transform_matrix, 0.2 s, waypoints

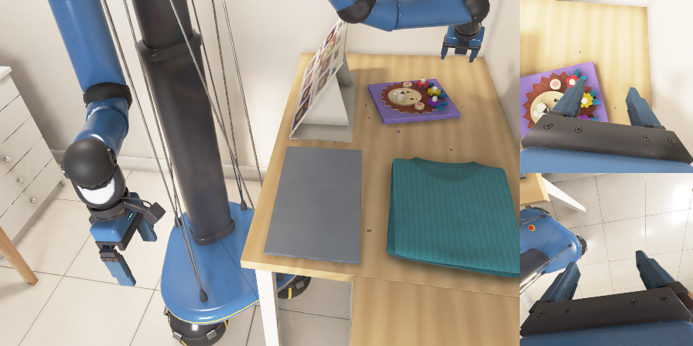R 431 -301 177, 9 4 -100, 76 -64 5, 94. L 222 791 157, -34 42 -84, 79 62 -1, 70. Base. Camera 976 -297 794, -67 33 -67, 50 86 -8
right matrix: 0.638 0.765 0.092 0.431 0.765 -0.643 0.036 -0.301 0.087 0.048 -0.995 0.177; gripper: 0.094
left matrix: -0.516 0.788 -0.337 0.222 0.666 0.616 0.420 0.791 0.539 -0.008 -0.842 0.157; gripper: 0.070
base: 0.000 0.000 0.000

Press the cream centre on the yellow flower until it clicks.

right matrix: 0.638 0.765 0.093 0.430 0.765 -0.643 0.037 -0.301 0.088 0.048 -0.995 0.177
left matrix: -0.516 0.788 -0.336 0.222 0.665 0.616 0.422 0.790 0.539 -0.006 -0.842 0.158
